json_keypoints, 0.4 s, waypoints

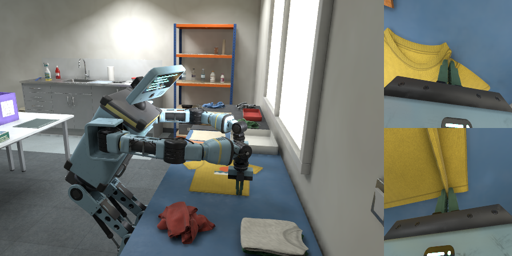R 681 -199 15, 0 0 -100, 100 -1 0, 4. L 677 193 14, 1 0 -100, 100 0 1, 4. Base. Camera 631 -1428 662, -14 95 -27, 99 15 2
{"right": {"points": [680.9, -199.3, 135.0, 668.7, -198.9, 15.0, 693.0, -199.2, 15.0]}, "left": {"points": [676.1, 193.8, 134.5, 689.1, 193.4, 14.6, 665.3, 193.4, 14.4]}, "base": [0.0, 0.0, 0.000]}

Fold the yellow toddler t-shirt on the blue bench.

{"right": {"points": [681.5, -199.6, 150.1, 671.4, -199.4, 30.1, 691.4, -199.6, 30.1]}, "left": {"points": [676.3, 193.6, 148.2, 687.1, 193.5, 28.3, 667.1, 193.5, 28.1]}, "base": [-0.2, 0.0, 0.000]}
